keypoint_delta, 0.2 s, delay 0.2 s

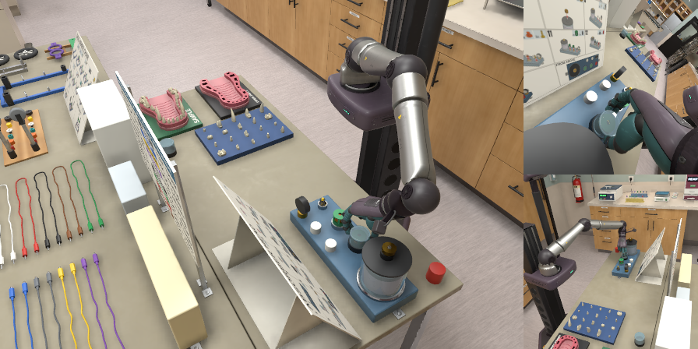R 216 832 668, -1 100 0, -70 0 71, 43, tips 5 18 123, 25 75 125, 7 78 125, -10 40 59, -21 40 53. Base. Camera 923, -3 67 74, 100 5 0

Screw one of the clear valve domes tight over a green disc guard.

R500499501492500511512500493t501500500i500500500m500500500r500501499l500501499 B500500500
